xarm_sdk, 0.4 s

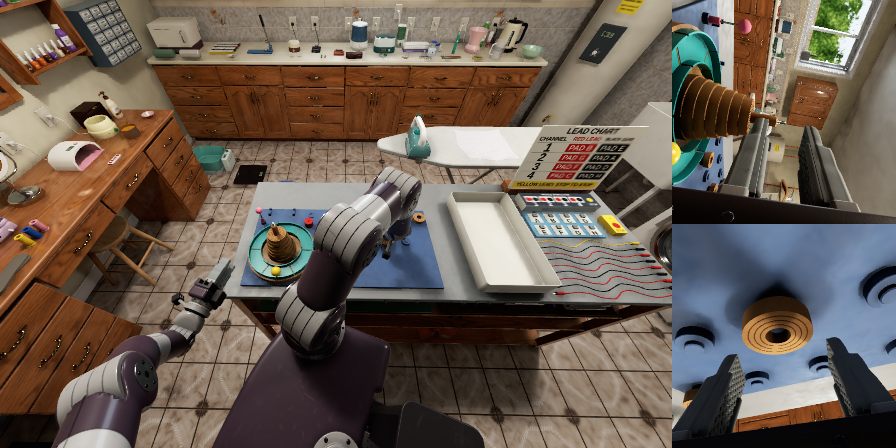R -29 -671 67, 13 -51 -85, 97 22 1, 71. L 406 -281 194, 7 -100 0, 0 0 100, 28. Base. Head -69 52. Camera -33 -75 852, 22 -57 -79, -93 -36 0
right.set_servo_cartesian([-29.0, -670.8, 66.7, 179.2, 31.6, 102.5])
right.set_gripper_position(640)
left.set_servo_cartesian([406.2, -281.4, 194.2, 90.0, 0.2, 3.7])
left.set_gripper_position(255)
base.move(0.0, 0.0, 0.0)
head.move(-69.2, 52.0)

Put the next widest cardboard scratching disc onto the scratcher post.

right.set_servo_cartesian([-30.9, -671.3, 65.0, 179.7, 31.7, 102.5])
left.set_servo_cartesian([406.4, -281.3, 194.2, 90.0, 0.2, 3.7])
head.move(-69.0, 52.1)
